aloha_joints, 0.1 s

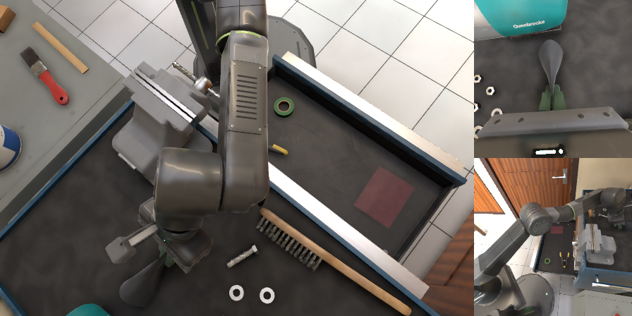R joints 95 75 15 -21 68 -133, -156 -832 978, -37 -33 -87, -67 74 0, 3. Torso joints 462. Camera 27 -858 1551, -9 31 -95, 99 -7 -12
[1.666, 1.312, 0.259, -0.370, 1.191, -2.329, 0.03, 0.462]

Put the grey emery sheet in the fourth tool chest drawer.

[1.656, 1.260, 0.287, -0.370, 1.216, -2.328, 0.05, 0.462]
